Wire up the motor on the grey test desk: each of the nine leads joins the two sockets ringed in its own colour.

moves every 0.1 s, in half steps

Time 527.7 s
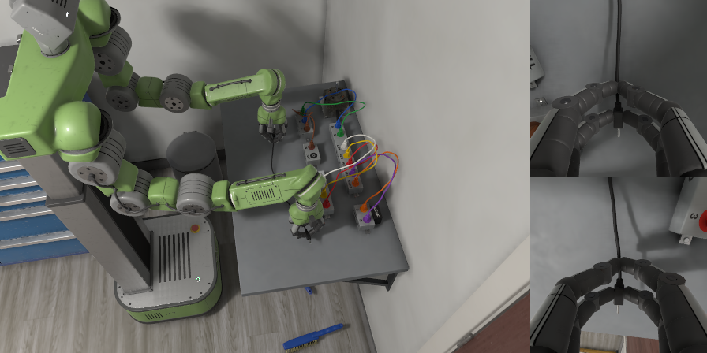C556 R511799404500600500595500532000t518497647i518507647m482511645r482489644e436753408 L488799496500600500401500511000t518504647i518493647m482489646r482511645e413751504

hold
hold
R496488504503502497500 L498492496499498499500
R495478509505506494500 L500484494496494496500
R495468514512514490500 L500476492491486489500
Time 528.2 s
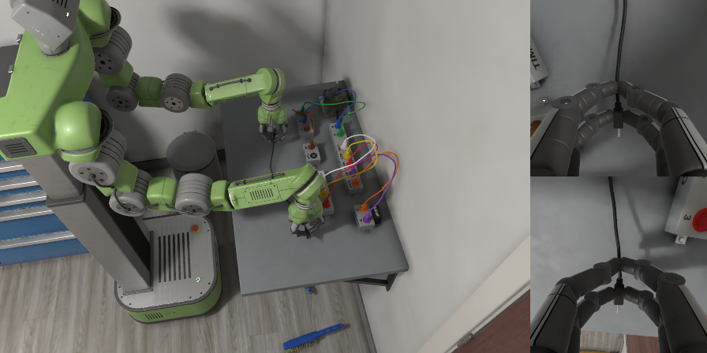C556 R511797405502600502595498530000t518497647i518507647m482511645r482489644e435752408 L489797495501600499400501509000t518504647i518493647m482489646r482511645e412750504

R495462520519522485500 L500474492485480483500
R496460524522524485500 L503472491482478481500
R498462526524524484500 L505470494482478481500
R501466528522524482500 L508472497484478482500
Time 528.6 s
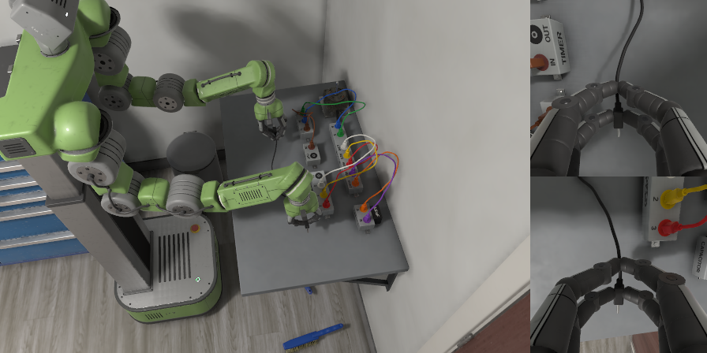C556 R511789410515598516598483512000t518497646i518507647m482511645r482489644e429752406 L490792493516598488401515492000t518504647i518493647m482489646r482511645e406752505

R504470531522526482500e476518499 L510474498484476482500e490502505
R505472532524526484500 L513474501484476482500
R504472534524524484500 L513474501482478481500
R505472535522524482500 L513474501484478479500
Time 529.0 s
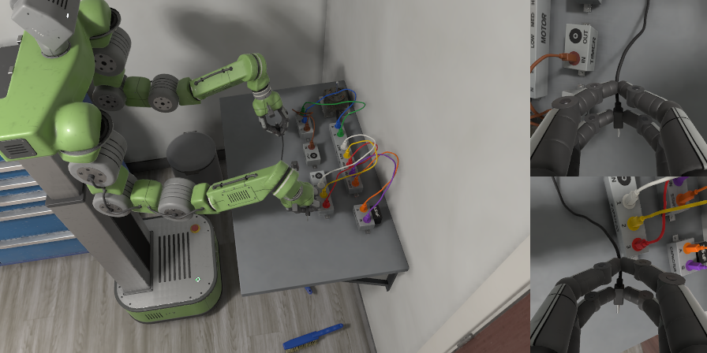C556 R513783418531591528595471489000t518497646i518507647m482511645r482489644e423756407 L494786492531593480407525472000t518504647i518493647m482489646r482511645e401754507

R505476535522524482500 L513476504485476481500
R505478535522524482500 L516478507484476482500
R508480535522524482500 L519478507482478481500
R510480536522524482500 L519480507484478482500
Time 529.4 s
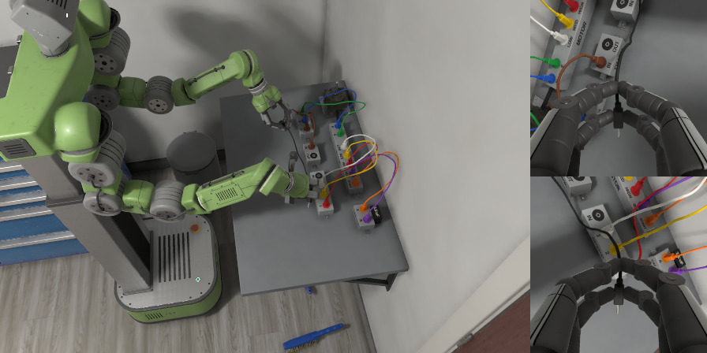C556 R515777425548581534586463467000t518497646i518507647m482511645r482489644e416760408 L498781493548585477418533453000t518504647i518493647m482489646r482511645e397757508

R510482536524524484500 L516480507484476482500
R507482537524524484500 L516480509484476479500
R507482537522526482500 L517480508484478479500
R507484537522526482500 L517482508484478482500
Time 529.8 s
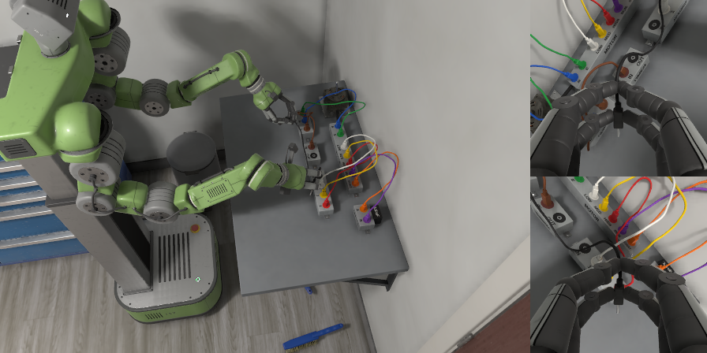C556 R518773434564568536573460445000t518497646i518507647m482511645r482489644e409765410 L503776495563574476433537436000t518504647i518493647m482489646r482511645e392760508

R508486538522524482500 L517484508484478482500
R510486536522524482500 L519482509484476479500
R508488538522526482500 L519484509484476479500
R508490538522526482500 L519484509485478481500
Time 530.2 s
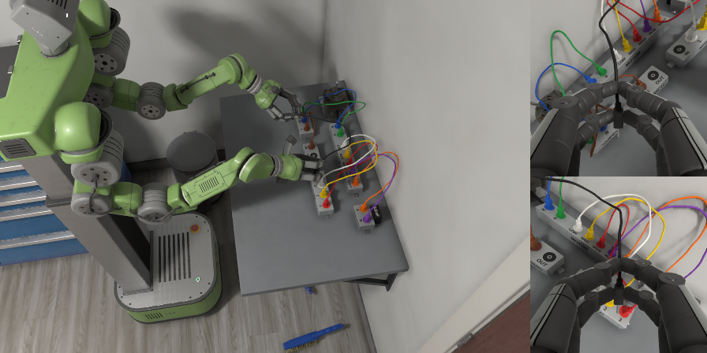C556 R521770442578553533556463426000t518497646i518507647m482511645r482489644e402770412 L508772497576562480450536421000t518504647i518493647m482489646r482511645e388763508

R510494539522524482500 L516484509484478482500
R510500539522524482500 L516484509482476481500
R510504539522526482500 L519486509484476479500
R510510536522526480500 L520486511485478481500
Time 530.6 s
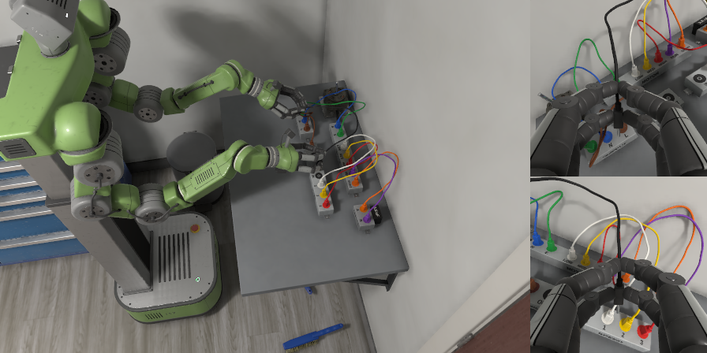C556 R524770450590538524536471411000t518497646i518507647m482511645r482489644e399773414 L512769499587548488470531410000t518504647i518493647m482489646r482511645e386766508

R510516534522524480500 L517486511484478482500
R507528528522524482500 L517486511484476482500
R505538521519522485500 L519486509485476481500
R503550514512514490500 L519486509484476479500
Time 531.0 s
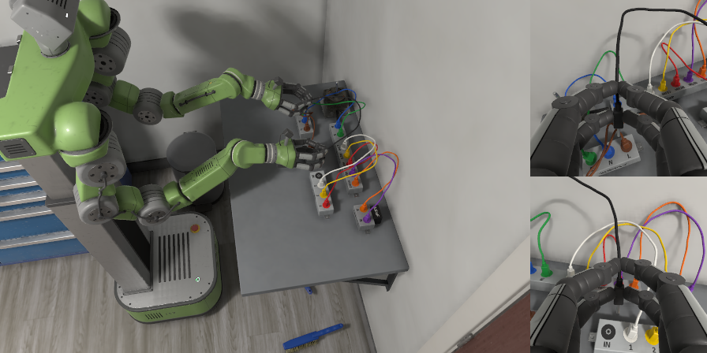C556 R526775456597523512516482403000t518497646i518507647m482511645r482489644e398778416 L517766502594535498490522403000t518504647i518493647m482489646r482511645e385769507

R503556506 L516488509484478482500
R500544500 L513490507487482485500
R500526497 L510490504491486489500
R499510499
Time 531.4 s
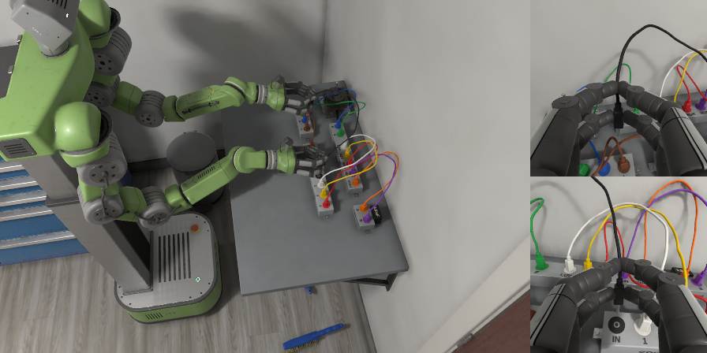C556 R527785457597521510514484402000t518497646i518507647m482511645r482489644e397781416 L520763504596525509505513401000t518504647i518493647m482489646r482511645e387770506

L500496500500498497500
L497500500
hold
hold
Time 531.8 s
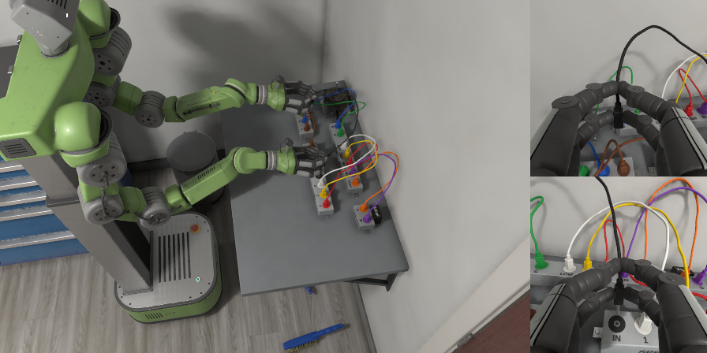C556 R527785457597521510514484402000t518497646i518507647m482511645r482489644e397781416 L521763504597524509506513401000t518504647i518493647m482489646r482511645e387771506

hold
R500498497
hold
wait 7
R497502500
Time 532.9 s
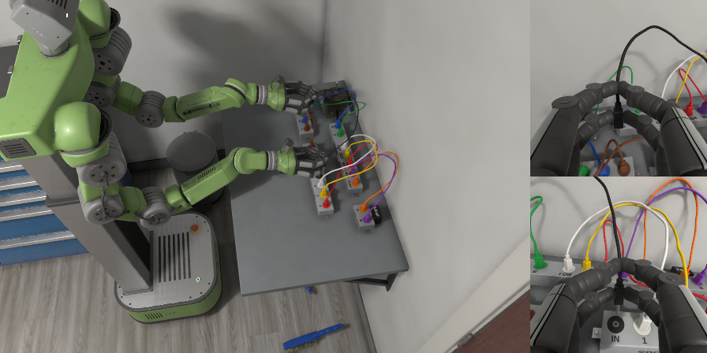C556 R527785457597521510514484402000t518497646i518507647m482511645r482489644e397781416 L521763504597524509506513401000t518504647i518493647m482489646r482511645e387771506

R494512497503500500500e500498500 Le506510500
R490524496506500500500
R493524496
R496518499
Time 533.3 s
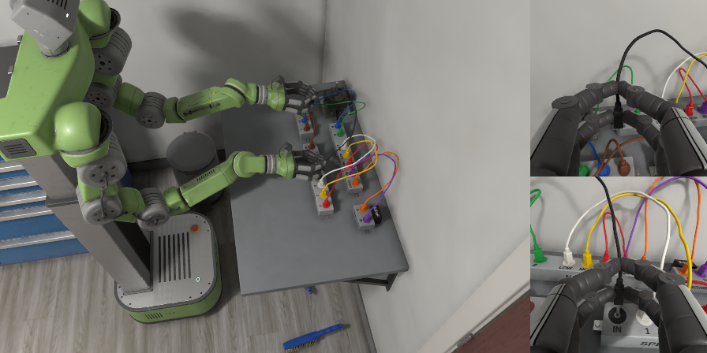C556 R526789456597520511514486402000t518497646i518507647m482511645r482489644e396782415 L521763504597524509506513401000t518504647i518493647m482489646r482511645e387772506

R497512500
R497510500
R497506500
R496506499
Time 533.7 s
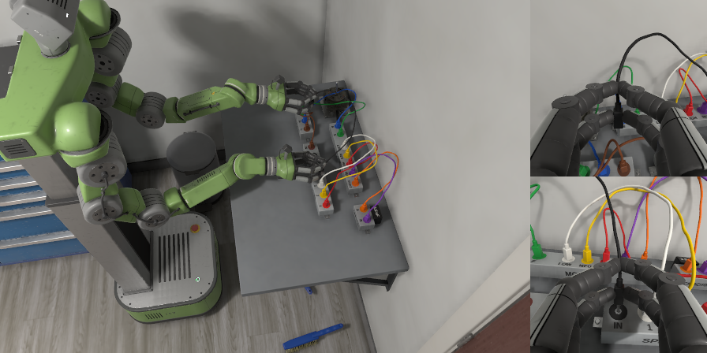C556 R526791456597520511514486402000t518497646i518507647m482511645r482489644e396782415 L521763504597524509506513401000t518504648i518493647m482489646r482511645e387772506

R489504498
R483504495
R486504495
hold
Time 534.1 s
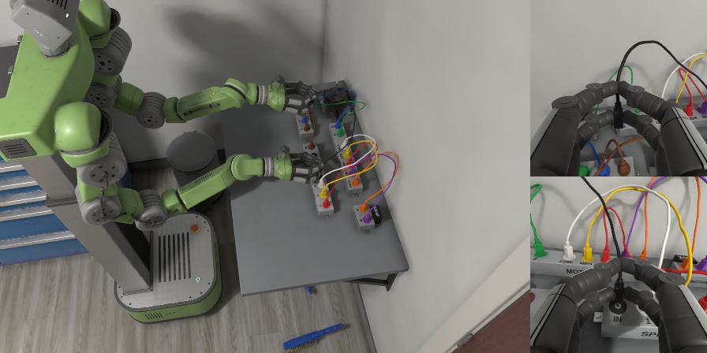C556 R524792456597520511514486402000t518497646i518507647m482511645r482489644e394783415 L521763504597524509506513401000t518504648i518493647m482489646r482511645e387772506

hold
hold
hold
hold
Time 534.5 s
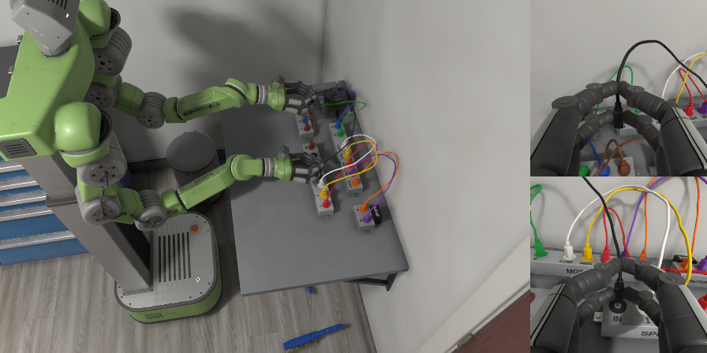C556 R524792456597519511514487402000t518497646i518507647m482511645r482489644e394783414 L521763504597524509506513401000t518504648i518493647m482489646r482511645e387772506

hold
R496514499e500490500 Le499488501
R496528499e500494500
R494536497
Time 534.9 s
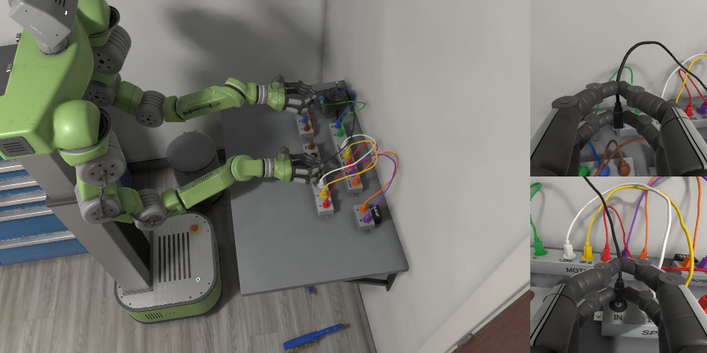C556 R524793456598519511514486402000t518497646i518507647m482511645r482489644e394782415 L521763504597524509506512401000t518504648i518493647m482489646r482511645e387771506

R494534497
R497538497
R497538497
Rr500527485
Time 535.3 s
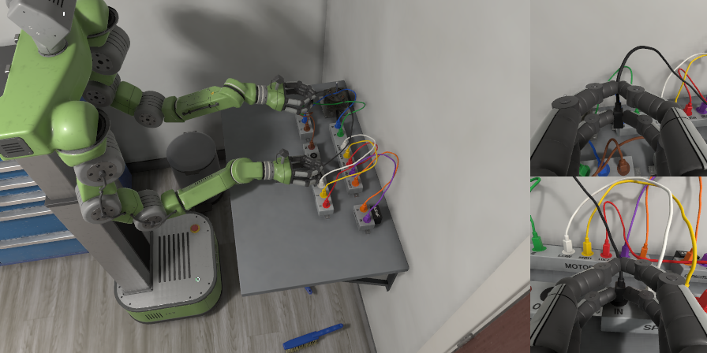C556 R524795456598518511514487402000t518498646i518507647m482512645r482490644e394783415 L520763504597524509506513401000t518504648i518493647m482489646r482511645e387771506

hold
R497530497
hold
R497528497
R497512497
R497496497
R497496500
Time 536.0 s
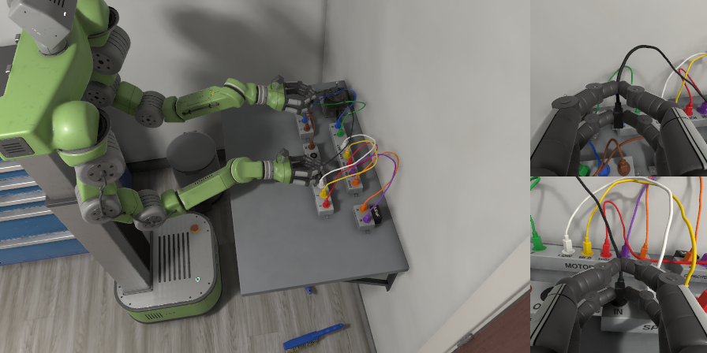C556 R524795455597520511514487402000t518497646i518507647m482511645r482489645e394782414 L521763504597524509506513401000t518504648i518493647m482489646r482511645e387771506

R497496500
hold
hold
hold
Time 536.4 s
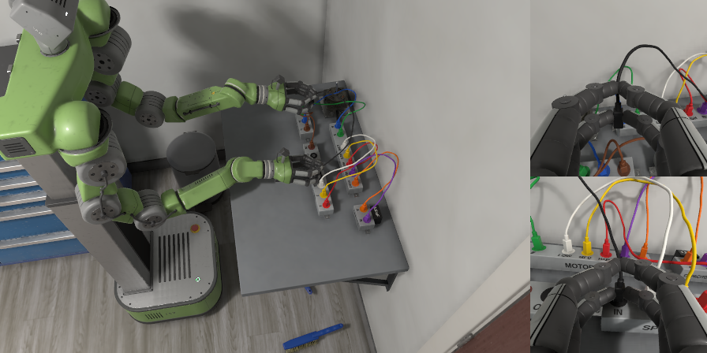C556 R524795455597520511514486402000t518497646i518507647m482512645r482489645e394782414 L521763504597524509506513401000t518504648i518493647m482489646r482511645e387771506

hold
R497498500t500523486i500466478
R497500500t500514491i500475485m500479490r500520490
Rt500498498i500495496m500494498r500505498
Rt501486500i500510499m500505501r500494501
Rt501485500i500513500m500507501r500493502
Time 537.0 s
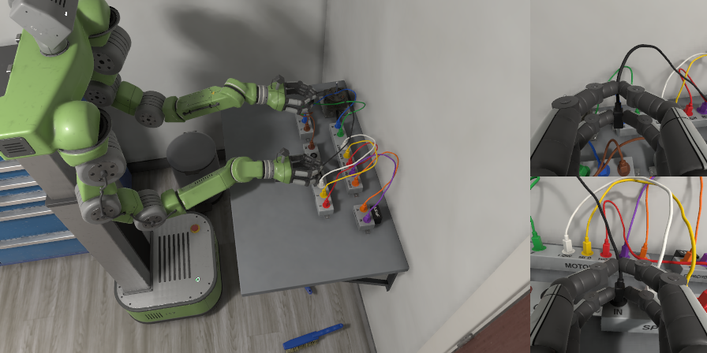C556 R524795455597520511514486402000t518492646i518507645m482513646r482487645e393782414 L521763504597524509506513401000t518504648i518493647m482489646r482511645e387771506

R497500500t500489501i500514501m500507501r500493502
R493496499i500507501m500504501r500496501
R489490498i500501500m500501500r500499500 L497498497
R476478494i500499500 L498498487
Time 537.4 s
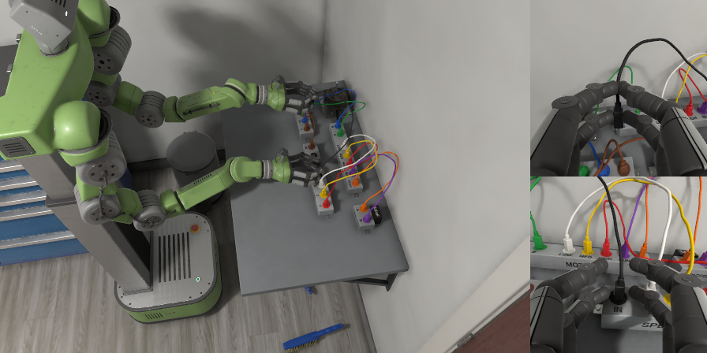C556 R523794455597520511514486402022t518481647i518519646m482519646r482481647e392782414 L521763504597524509506513401000t518504648i518493647m482489646r482511645e387771506

R466466487501500501500t500498500i500501500m500501500r500498500 L501498473
R469452471500502508500r500498500 L504498446
R479442455501502517500 L507502419
R491442448501502525500 L510514405
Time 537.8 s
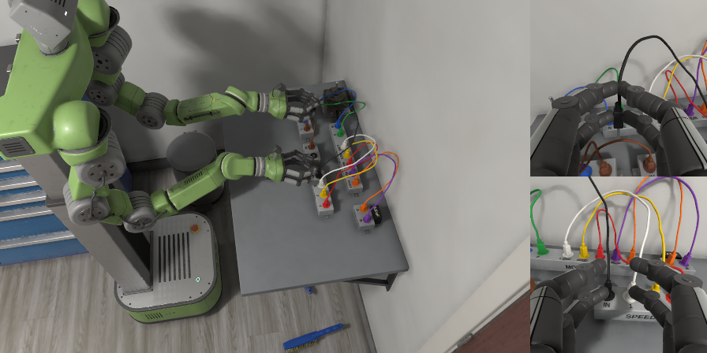C556 R517785449596527510514488402025t518480647i518520646m482520646r482480647e387778411 L522763493597524510507513401000t518504648i518493647m482489646r482511645e389771503

R501446446501502534500 L511530403
R508448447503502538500 L512554420i500534478
R511452450503502538500 L510572443
R513454449501504537500 L505574469
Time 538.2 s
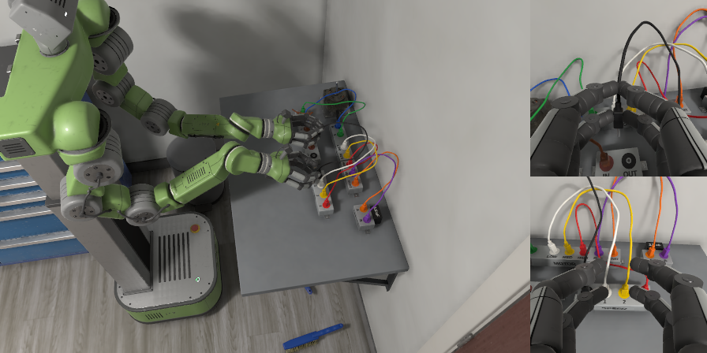C556 R518774438586550510515493401025t518479647i518520646m482520646r482480647e394769413 L525774476597524510507513401000t518504648i518493647m482489646r482511645e394773498

R514454447500504538500 L502562489
R514454447501502540500 L500542500
R514458447501502537500 L499524501
R511466456501502531500e569450494 L499510501
